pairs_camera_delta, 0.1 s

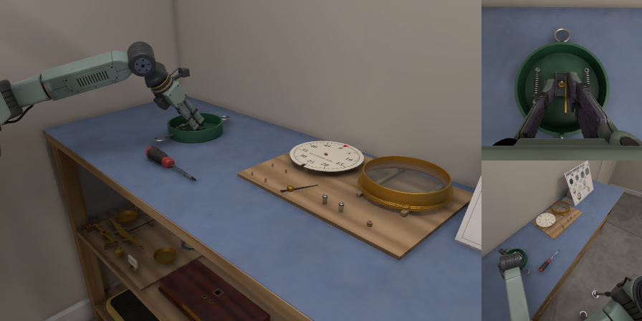R -145 -122 1209, 44 56 70, 68 30 -67, 23. Base. Camera 444, -3 -90 -42

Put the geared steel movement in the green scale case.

position x=+0 y=+0 z=+0 rotation rx=+0.1 ry=+0.0 rz=+0.0 grip=+15 | base forward=+0 left=+0 turn_left=+0.0
